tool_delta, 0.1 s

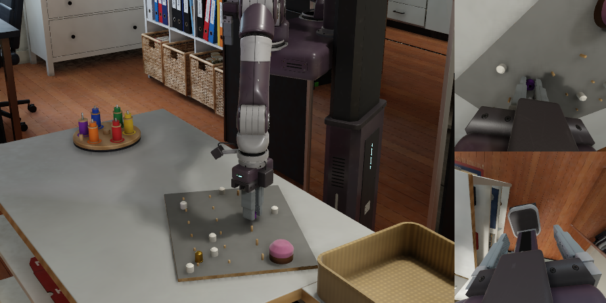R 25 571 2293, 0 100 0, 50 0 86, 94. L 50 757 1414, 0 100 0, -62 0 -79, 18. Base. Camera 789, 0 39 92, 100 1 0

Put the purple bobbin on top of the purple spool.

R500500500500500500500 L493499464500500503482 B500500500
